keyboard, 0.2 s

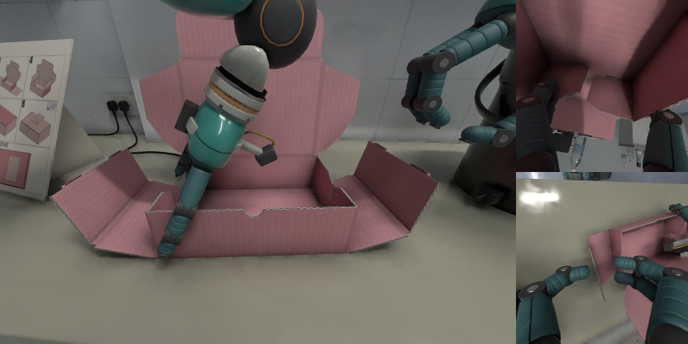R 201 61 206, -36 93 0, -92 -36 14, 31, tips 0 -25 130, 12 24 130, -12 23 131. L -109 161 227, -53 85 5, 13 14 -98, 126, tips 0 72 146, 12 -72 147, -12 -73 147. Base. Head 0 27. Camera 214, 0 46 89, 100 0 0

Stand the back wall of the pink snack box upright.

R> d34 f22 w2 i5 e6 j12 L> x13 index 0 -1 0
